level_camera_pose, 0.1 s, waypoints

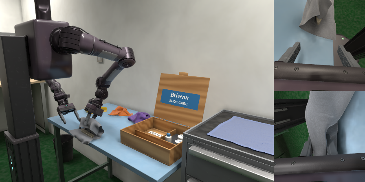R -305 455 1134, -38 84 -39, 58 55 60, 26. L -450 474 1264, 53 67 -52, -69 0 -72, 90. Base. Camera 523, 0 21 98, 100 0 0
R424614534462584461558555560026 L388618566553567448431500428090 B500500500

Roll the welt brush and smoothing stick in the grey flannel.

R423616532462583460558556560016 B501500500
